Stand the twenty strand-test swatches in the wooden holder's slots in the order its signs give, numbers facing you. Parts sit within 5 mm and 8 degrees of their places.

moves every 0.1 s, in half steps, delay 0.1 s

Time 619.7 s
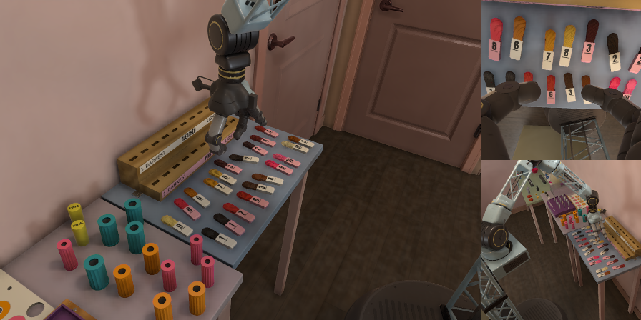C537 R500631437501600501551499586058t500459665i530622659m500541668r470622659e552479373

R497546407t500498503e503524441
R497546407t500497502e505524442
R498544408t500499500
R497544410503500501500t500502498
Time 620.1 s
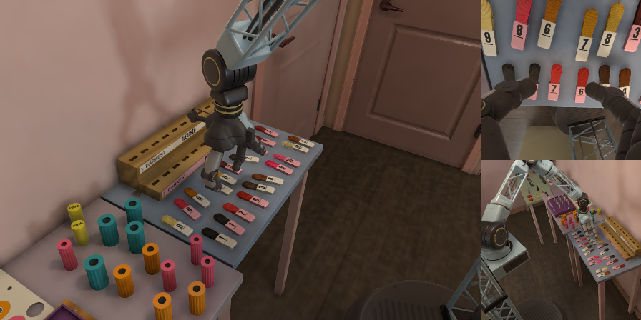C537 R500641417502600502551498586065t500454671i530622659m500543672r470622659e553484361

R496540417t500503498
R498534427t500501499
R499522451
R499514469
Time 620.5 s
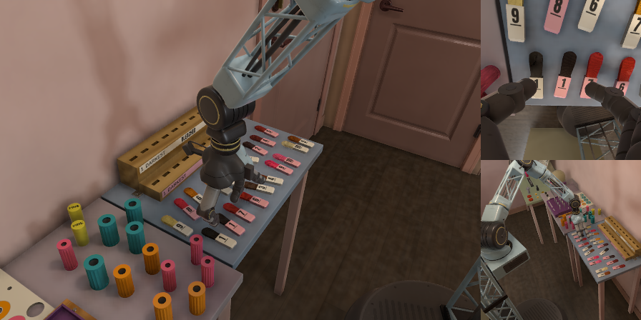C537 R499649400502600503551496586063t500456669i530622659m500543672r470622659e554489351

R499508487
R500502496
hold
hold
